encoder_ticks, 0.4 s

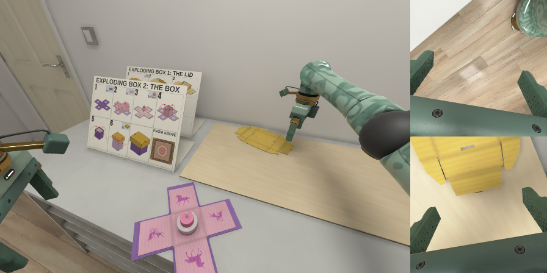R joints 109 34 -74 28 118 -123 -2, 681 -454 92, 0 0 -100, 61 -79 0, 107. L joints 138 59 -102 127 149 -114 25, 423 242 151, 0 0 -100, -98 -18 0, 110. Torso joints 169. Base. Camera 234 -16 419, 81 -15 -56, -18 -98 0
3287,2433,1203,2367,3392,651,2025,107,3619,2721,892,3498,3744,754,2331,110,169,0,0,2048

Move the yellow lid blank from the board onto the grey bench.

3219,2449,1211,2407,3351,733,2000,96,3619,2722,892,3498,3744,754,2330,110,169,0,0,2048
